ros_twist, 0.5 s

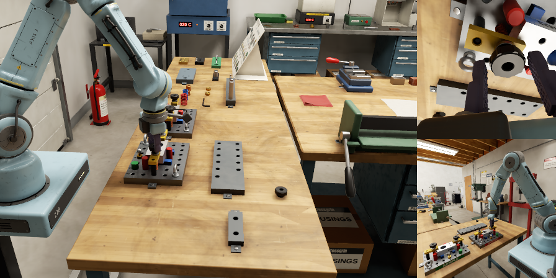R 430 115 97, 1 1 -100, -51 86 0, 41. Base. Camera 617 -812 600, -4 89 -45, 100 5 2

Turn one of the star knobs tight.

twist: {linear: {x: 0.017, y: 0.035, z: 0.000}, angular: {x: 0.00, y: -0.01, z: 2.08}}
gripper: {position: 0.041}
cmd_vel: {linear: {x: 0.000, y: 0.000}, angular: {z: 0.000}}
